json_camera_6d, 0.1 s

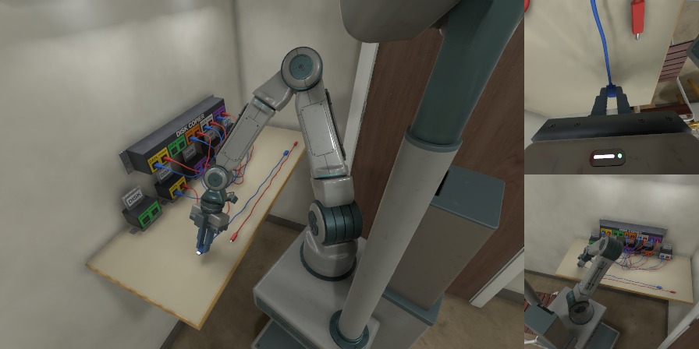R -178 216 758, -25 94 23, 83 33 -45, 16. Base. Camera 676, -4 -78 -62
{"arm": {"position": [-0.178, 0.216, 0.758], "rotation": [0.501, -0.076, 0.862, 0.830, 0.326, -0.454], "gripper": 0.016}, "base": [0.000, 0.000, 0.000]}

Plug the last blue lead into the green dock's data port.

{"arm": {"position": [-0.194, 0.200, 0.756], "rotation": [0.607, -0.022, 0.794, 0.734, 0.399, -0.550], "gripper": 0.000}, "base": [0.000, 0.000, 0.000]}
